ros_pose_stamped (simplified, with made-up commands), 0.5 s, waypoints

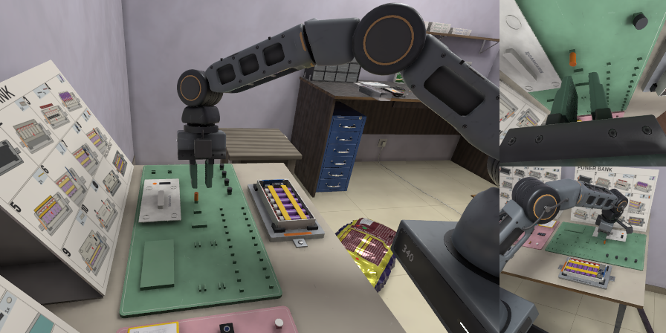R 587 -190 869, -4 24 -97, -99 -16 1, 19. Base. Camera 555 385 1192, -10 -89 -44, -99 7 9
pose: {position: {x: 0.5867, y: -0.1904, z: 0.8687}, orientation: {x: -0.755, y: 0.644, z: 0.096, w: 0.079}}
gripper: {position: 0.0187}
base: {forward: 0.0000, left: 0.0000, turn_left: 0.000}

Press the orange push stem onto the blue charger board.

pose: {position: {x: 0.5958, y: -0.1884, z: 0.8583}, orientation: {x: -0.756, y: 0.646, z: 0.081, w: 0.068}}
base: {forward: 0.0001, left: 0.0000, turn_left: 0.000}
